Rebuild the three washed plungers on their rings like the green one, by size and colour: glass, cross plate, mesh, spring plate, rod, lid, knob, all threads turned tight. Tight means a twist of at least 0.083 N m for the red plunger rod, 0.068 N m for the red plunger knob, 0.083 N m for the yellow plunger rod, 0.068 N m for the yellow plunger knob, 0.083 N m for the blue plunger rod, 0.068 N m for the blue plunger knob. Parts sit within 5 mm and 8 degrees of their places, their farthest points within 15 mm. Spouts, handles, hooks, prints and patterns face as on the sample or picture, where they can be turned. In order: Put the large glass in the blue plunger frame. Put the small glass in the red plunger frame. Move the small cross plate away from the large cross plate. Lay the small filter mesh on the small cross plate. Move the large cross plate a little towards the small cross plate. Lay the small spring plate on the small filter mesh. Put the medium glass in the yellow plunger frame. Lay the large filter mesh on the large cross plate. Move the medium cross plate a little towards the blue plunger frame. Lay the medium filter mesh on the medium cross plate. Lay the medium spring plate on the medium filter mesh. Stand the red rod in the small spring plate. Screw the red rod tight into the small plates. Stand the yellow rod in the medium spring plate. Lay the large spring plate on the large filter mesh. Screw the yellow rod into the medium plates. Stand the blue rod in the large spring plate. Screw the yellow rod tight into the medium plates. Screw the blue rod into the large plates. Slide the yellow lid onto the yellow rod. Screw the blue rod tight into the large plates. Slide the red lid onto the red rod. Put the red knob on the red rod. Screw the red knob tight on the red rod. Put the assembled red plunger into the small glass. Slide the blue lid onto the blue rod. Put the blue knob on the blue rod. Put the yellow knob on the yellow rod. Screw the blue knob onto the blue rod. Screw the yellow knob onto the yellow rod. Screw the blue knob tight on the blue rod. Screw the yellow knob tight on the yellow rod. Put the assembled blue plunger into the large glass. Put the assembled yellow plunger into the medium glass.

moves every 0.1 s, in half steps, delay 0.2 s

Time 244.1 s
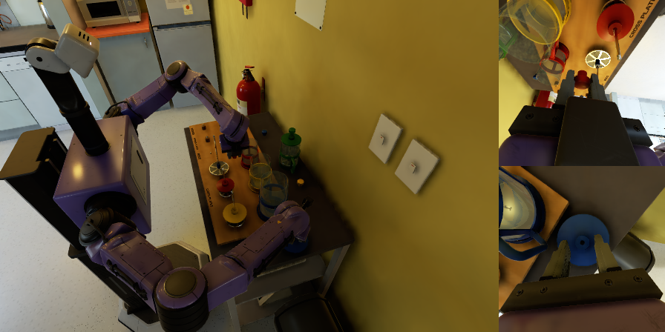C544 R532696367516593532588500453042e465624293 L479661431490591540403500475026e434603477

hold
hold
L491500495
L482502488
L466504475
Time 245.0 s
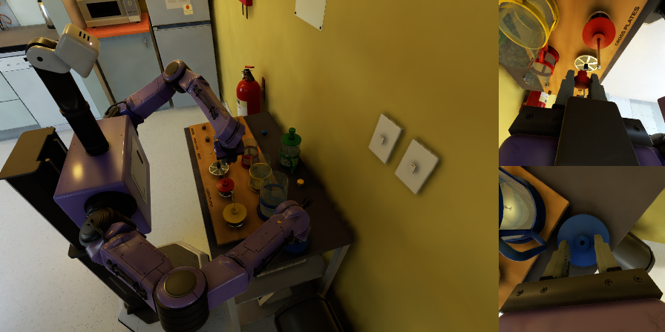C544 R532696367516593532588500453042e465624293 L474662425488591539404500471026e434601472

L489512494
L496514499
L498514499
L500510500
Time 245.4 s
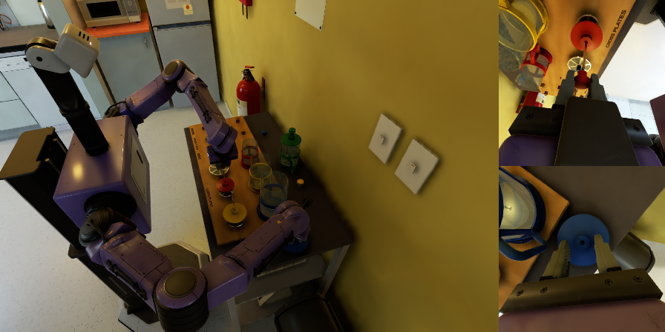C544 R532696367516593532588500453042e465624293 L469664421488591539404500471026e434601471

hold
hold
hold
L500502500500500500509
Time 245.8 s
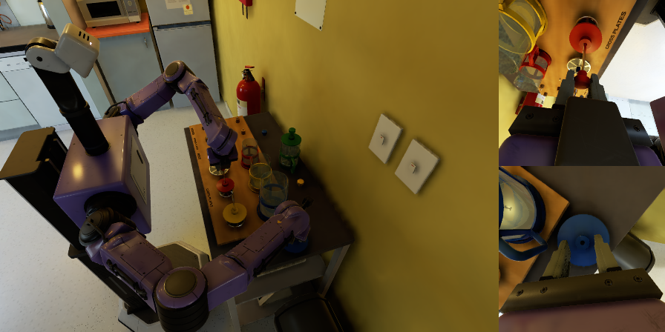C544 R532696367516593532588500453042e465624293 L469665421488591539404500471026e434601471

hold
hold
hold
hold
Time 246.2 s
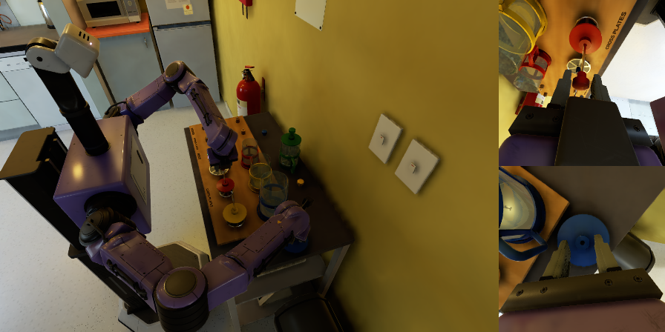C544 R532696367516593532588500453042e465624293 L469666421488591539404500471035e434601471

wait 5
L500500500496500499500
L500500500490500497500
L500500500481500495500
L500500500472500490500
L500500497465500490500e491538575
L500500497459500488500
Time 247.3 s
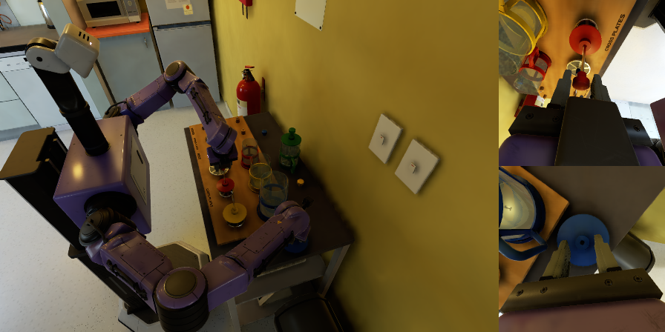C544 R532696367516593532588501453042e465624293 L469666421489593535404500471035e434602474

L501500498459500488500
L501500498460498489500
L501498498469500491500
L500498497477496494500
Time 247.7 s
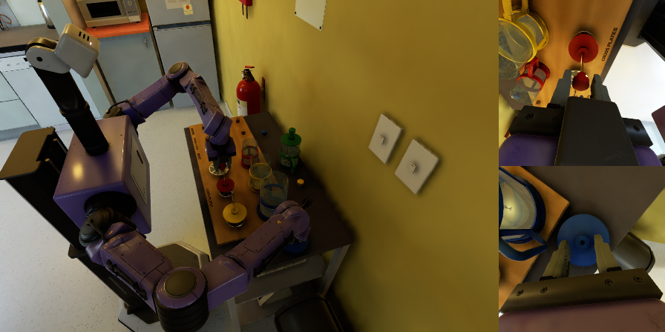C544 R532696367516593532588501453042e465624293 L469666421496599516404500471035e432608486

L500498497488474496500e491506518
L500500497494444498500
L500500500498408499500e488468496
L500500500500380500500
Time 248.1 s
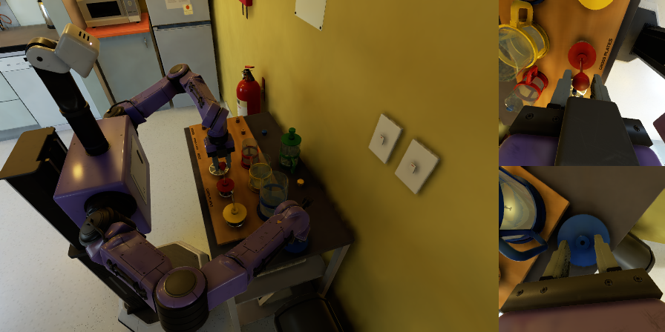C544 R532696367516593532588500453042e465624293 L469665421500600501405500468035e429613494

L499500502500364500500e480444487
L499500502500358500500
L500500500500356500500e475440480
L500500500500354500500
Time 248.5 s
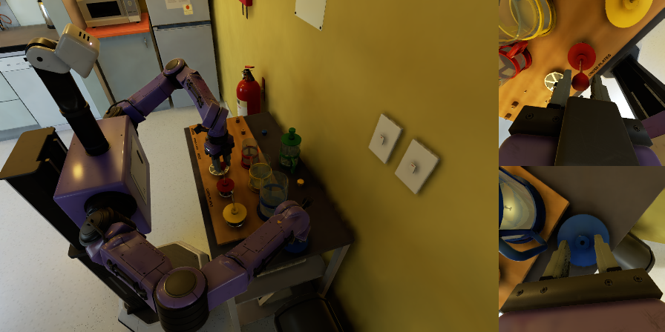C544 R532696367516593532588500453042e465624293 L470666420500600500437501422035e427606492

L500498500500354500500e473442473
L500498500498354499500
L500498500498356499500e471444466
L500500500498356499500
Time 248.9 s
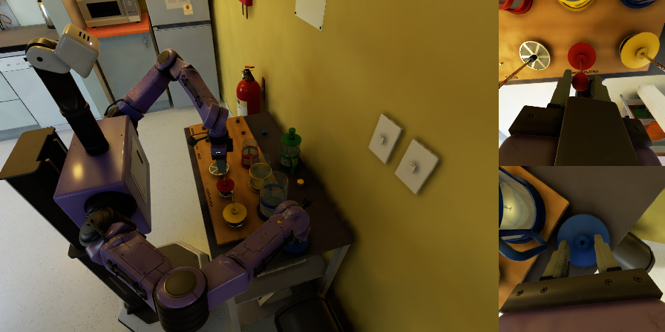C544 R532696367516593532588500453042e465624293 L469666420500600501512501401035e423596488

L500500500500354500500e468444457
L500500500500358500500
L500498500500372500500
L502498501500394500500e464450443
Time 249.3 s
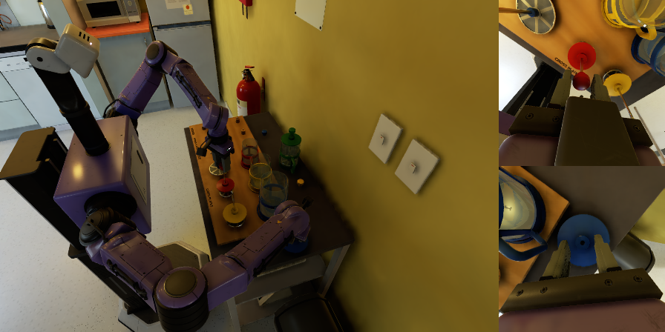C544 R532696367516593532588500453042e465624293 L469666420500600500580500439035e418587482

L500498503500430500500
hold
hold
hold
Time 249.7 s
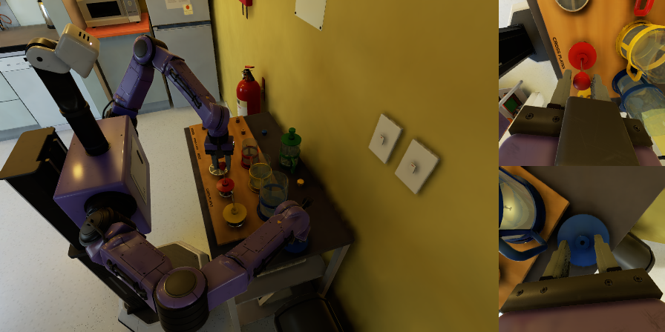C544 R532696367516593532588500453042e465624293 L469666420499600500600501499035e413579474

L500500500
hold
hold
L502500501
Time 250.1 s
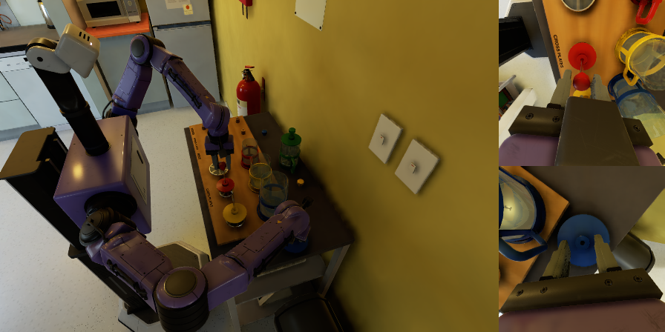C544 R532696367516593532588500453042e465624293 L470665421500600500600500504035e412578473

L500500503
hold
hold
L500500500501500498489
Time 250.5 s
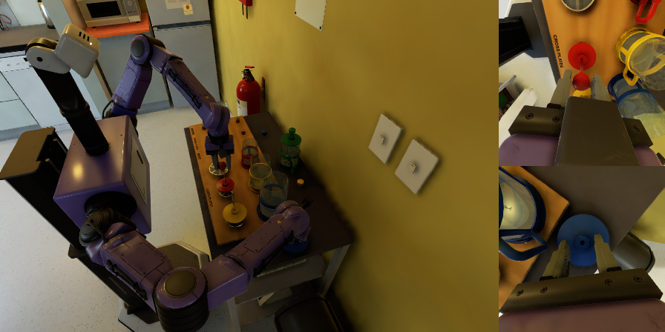C544 R532696367516593532588500453042e465624293 L470665421500600500600500504035e412578473

hold
hold
L500500500500500500496
hold
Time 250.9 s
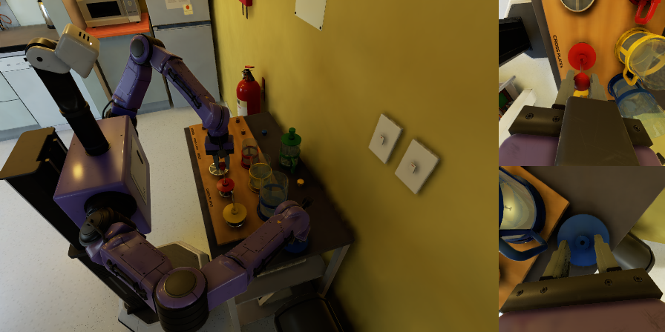C544 R532696367516593532588500453042e465624293 L470665421500600501600500504027e412578472

hold
L500500500500514500500
L500500500500538500500
L500500500500572500500
L500500500500604500500e527536547
L500500500499626502500
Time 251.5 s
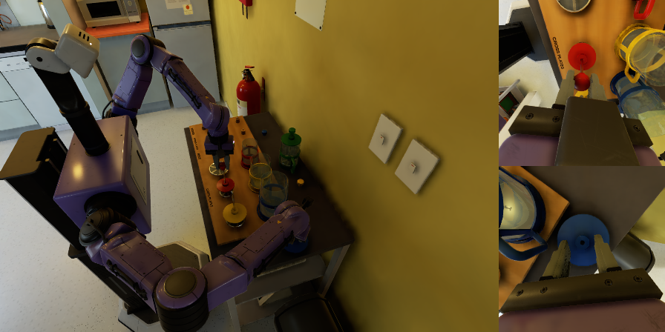C544 R532696367516593532588500453042e465624293 L470665421500600501600500493026e413578473

L500500500499638502500e535556559
L500500500499642502500
L500500500500642500500e533560549
L500500500500642500500
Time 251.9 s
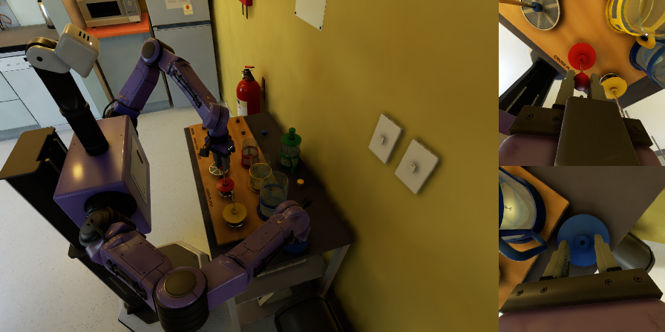C544 R532696367516593532588500453042e465624293 L470665421500600500574500432026e417585480

L500500500500642500500e530562539
L500500500500642500500
L500500500499642502500e528564532
L500500500500642500500
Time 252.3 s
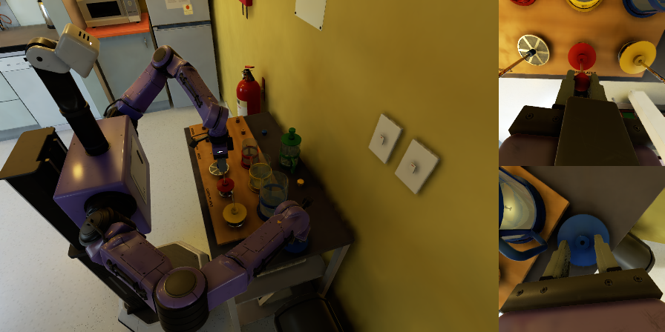C544 R532696367516593532588500453042e465624293 L470666421500600501504501400026e422594487

L500500500500644500500e527568524
L500500500500644500500
L500500500500644500500e523566516
L500500500500642500500
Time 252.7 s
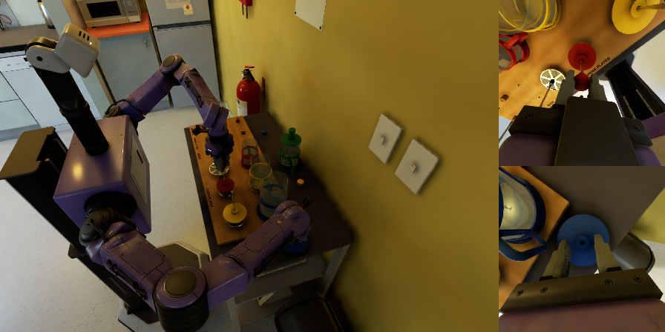C544 R532696367516593532588500453042e465624293 L470666421500600500432500427026e426603492

L500500500500642500500e521564509
L500500500500642500500
L498500499500642500500e520564501
L500500500500642500500
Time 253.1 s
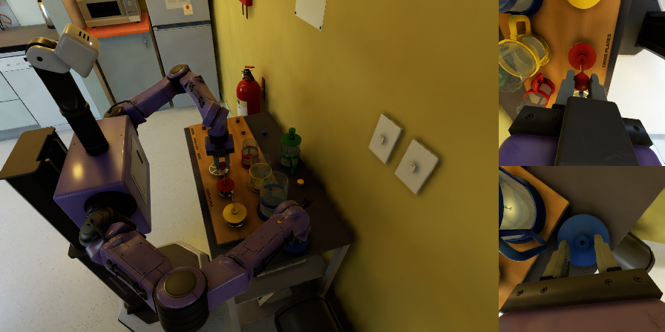C544 R532696367516593532588500453042e465624293 L470666421500600500400500496026e429613494

L498500499500642500500e517568498
L500500500500642500500
L500500500500642500500
L500500500500644500500e512560492
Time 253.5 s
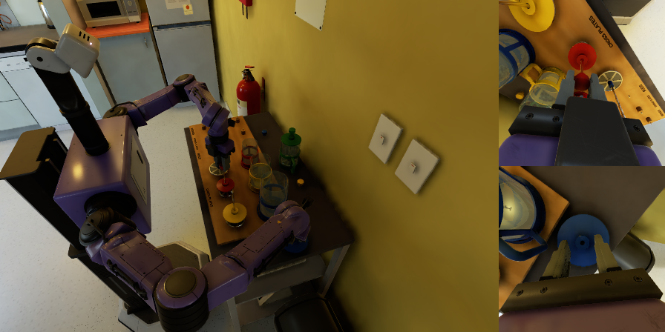C544 R532696367516593532588500453042e465624293 L470666421500600500427500568026e432623495

L500500500500644500500e513564487
L500500500500644500500
L500500500500642500500e506538492
Re500498500 L500500500500642500500e504518498
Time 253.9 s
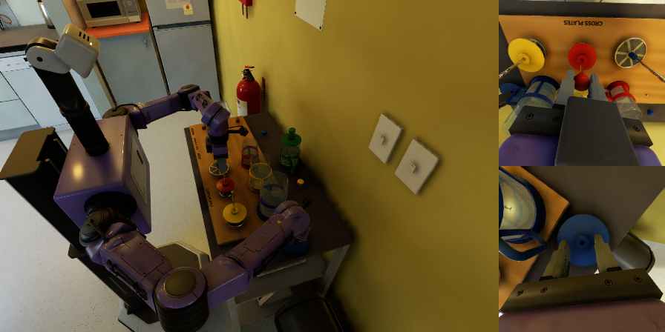C544 R532696367516593532588500453042e465624293 L470666421500600500497500600026e434633493

L500500500500642500500e500506500
L500500500500642500500e500502500
L500502500500642500500e500506500
L500500500500634500500e500510500
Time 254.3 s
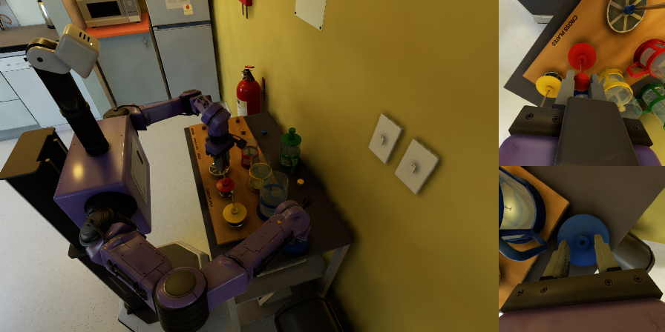C544 R532696367516593532588500453042e465624293 L470666421500600500568500573026e435638492

L500500500500618500500e500510500
L500500500500588500500
hold
L500500500500522500500
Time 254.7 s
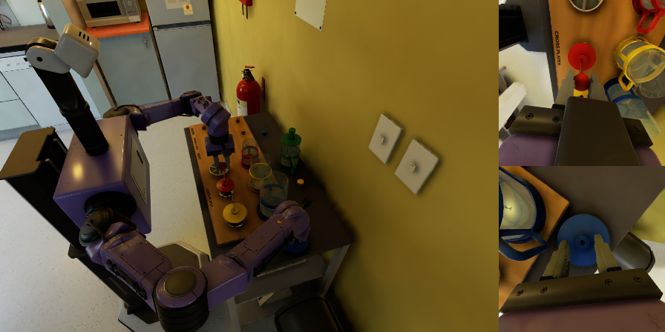C544 R532696367516593532588500453042e465624293 L470666421500600500599500510026e435639492

hold
hold
hold
L500500500498500499510
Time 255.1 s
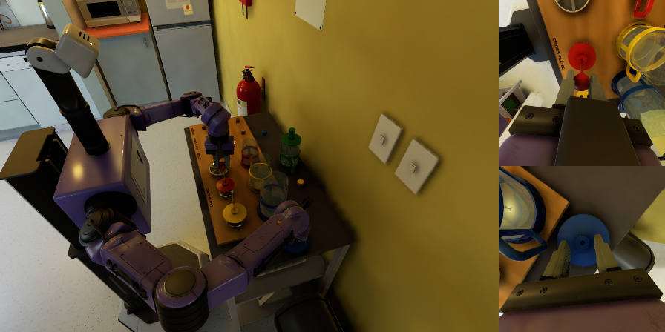C544 R532696367516593532588500453042e465624293 L470666421500600500600500495026e435640491

L500500500498500499509
hold
hold
L500500500500496500500
L500500500500474500500
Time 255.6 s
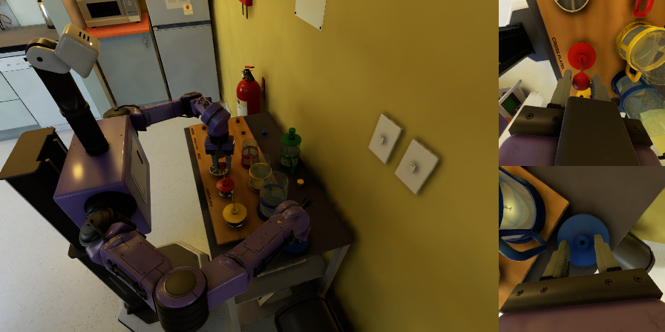C544 R532696367516593532588500453042e465624293 L470666421500600500600500495035e435640491

L500500500500446500500
L499500502500408500500
L497500500500382500500e492450514
L497500500500366500500
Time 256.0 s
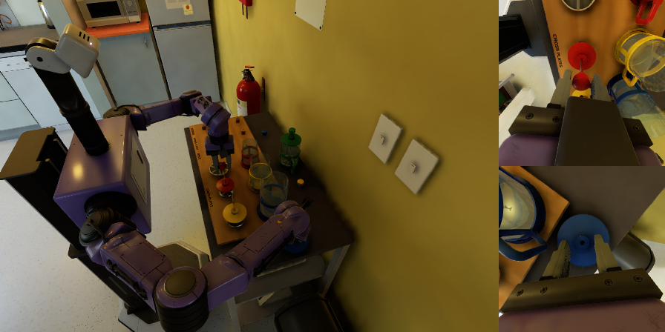C544 R532696367516593532588500453042e465624293 L470666421500600500599500511035e435639492

L500498500500358500500e488442511
L500500500500356500500
L500498500500356500500
L500498500500356500500e485438503
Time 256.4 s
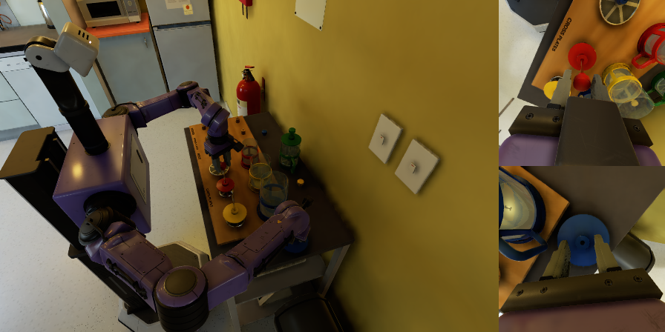C544 R532696367516593532588500453042e465624293 L469666421500600500567500574035e434630494

L500498500500356500500
L500500500500356500500
L500500500500356500500e481438495
L500500500500356500500
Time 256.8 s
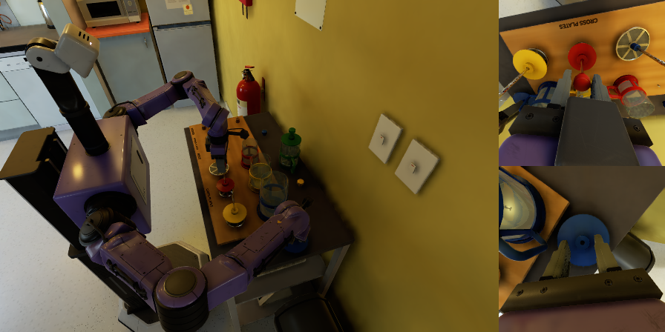C544 R532696367516593532588500453042e465624293 L470666421500600500494500600035e431620495

L500498500500356500500e481444492
L500498500500356500500
L500498500500356500500e478442485
L500500500500356500500
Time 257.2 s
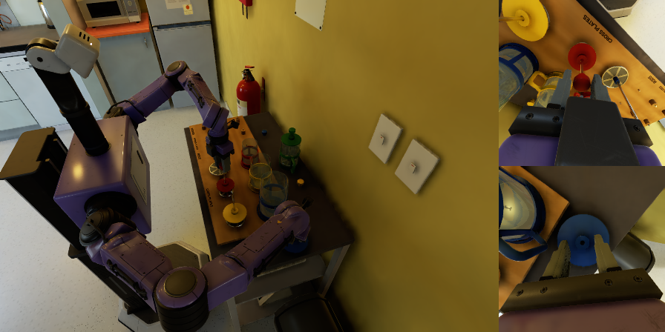C544 R532696367516593532588500453042e465624293 L470666421500600500425500566035e428610493

L500500500500358500500e475440477
L500500500501358498500
L499498502501356498500e474442472
L499498502500356500500
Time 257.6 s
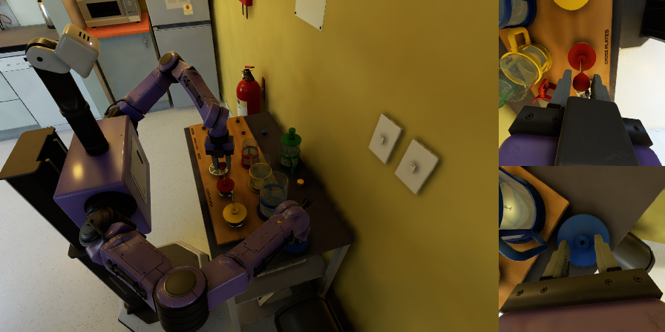C544 R532696367516593532588501453042e465624293 L470666421500600500400500493035e425600490

L500498500500356500500
L500500500498356499500e468444459
L500500500500356500500
L500500500500356500500
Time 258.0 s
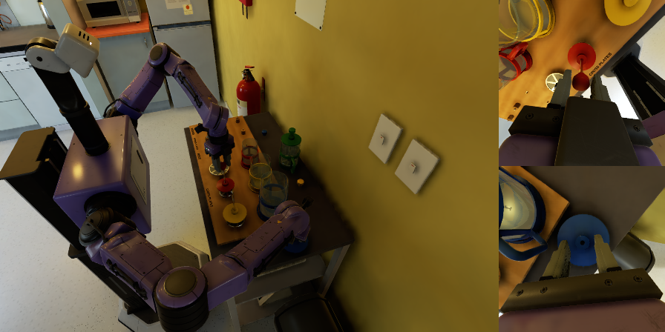C544 R532696367516593532588500453042e465624293 L470666421500600500435500424035e420591485

L500500500500356500500e465448444
L502498501500356500500
L500498500501356498500e465456441
L500498503500356500500
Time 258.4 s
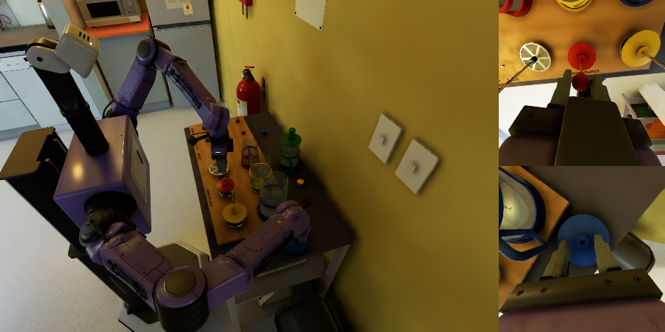C544 R532696367516593532588500453042e465624293 L470666421500600500509500400035e415582477

L499500502500358500500
L499500502498358499500
L500500500501360498500e463472424
L500500500501374498500
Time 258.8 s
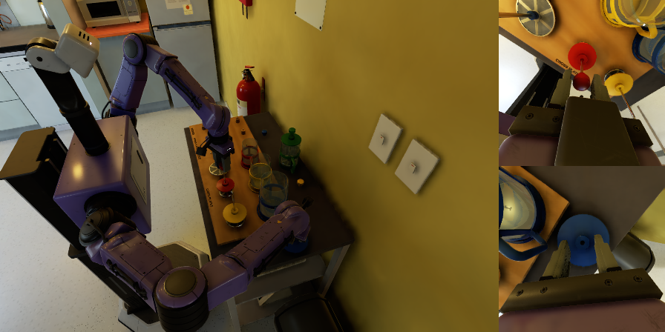C544 R532696367516593532588500453042e465624293 L470666421499600500577501436035e410575467

L500500500500396500500
L502500501500432500500
hold
hold
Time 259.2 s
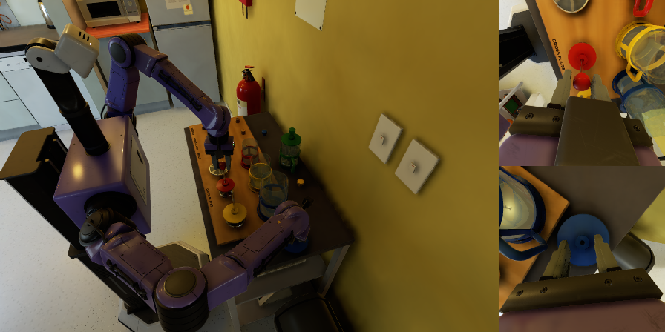C544 R532696367516593532588500453042e465624293 L470666421500600500600500499035e404571455

hold
hold
L498498499500500500489
hold
hold
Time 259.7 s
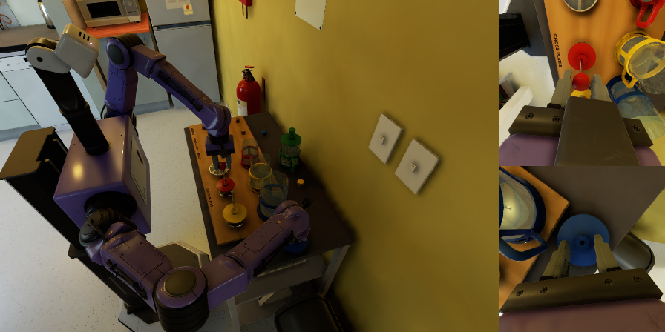C544 R532696367516593532588500453042e465624293 L470666421500600500600500509035e404571453

L500500500500500500496
L500500500500504500500
L500500500500526500500
L500500500500556500500
L500500500500592500500e522512556
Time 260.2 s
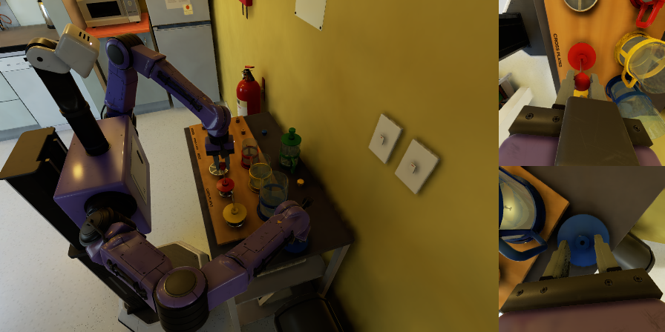C544 R532696367516593532588500453042e465624293 L470666421500600500600500509026e403571453

L499500502500618500500
L499500502499634502500
L499500502499640502500e537532578
L500500500499642502500
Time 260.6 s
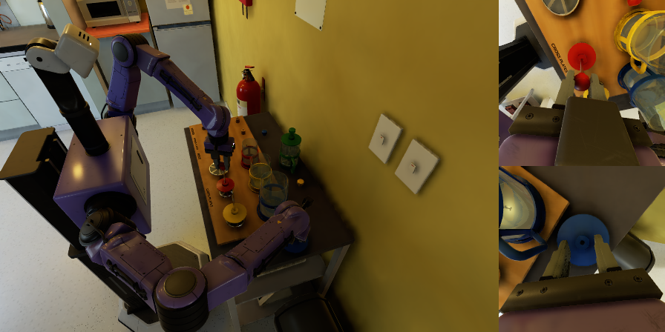C544 R532696367516593532588500453042e465624293 L470666421500600501595500469026e406572459

L500500500500644500500e538544574
L500500500500644500500
L500500500500644500500e538550564
L500500500500642500500
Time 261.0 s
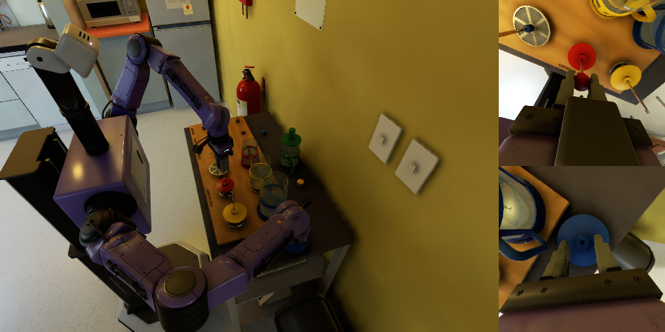C544 R532696367516593532588500453042e465624293 L470666421500600500546500411026e412577471

L500500500500642500500e536556554
L500500500500644500500
L500500500500644500500e532562546
L500500500500644500500
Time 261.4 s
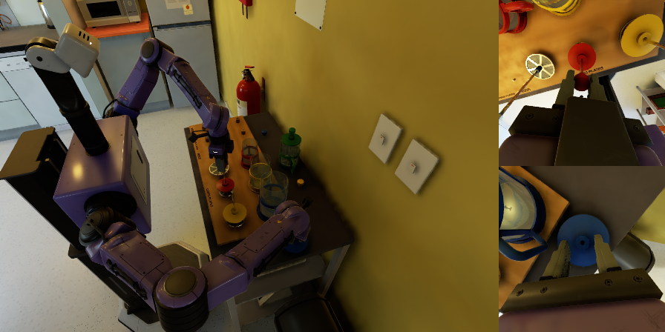C544 R532696367516593532588500453042e465624293 L470666421500600500469500405026e417585481

L500500500500644500500e531562538
L500500500500644500500
L500500500500644500500e528564530
L500500500500644500500
